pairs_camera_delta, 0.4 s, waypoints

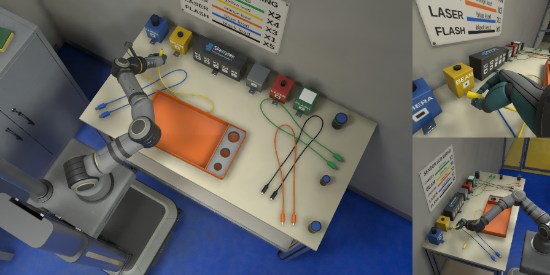R -185 -332 1771, 14 -42 90, 99 14 -8, 3, tips 14 28 104, 13 51 105, 6 38 52. Base. Camera 1619, -3 -34 -94

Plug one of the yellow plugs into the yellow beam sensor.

position x=+26 y=-1 z=+4 rotation rx=+0.2 ry=+6.2 rz=+17.5 grip=-3 thumb thumb_x=+1 thumb_y=+9 thumb_z=-2 index index_x=+1 index_y=-8 index_z=-2 | base forward=+0 left=+0 turn_left=+0.0
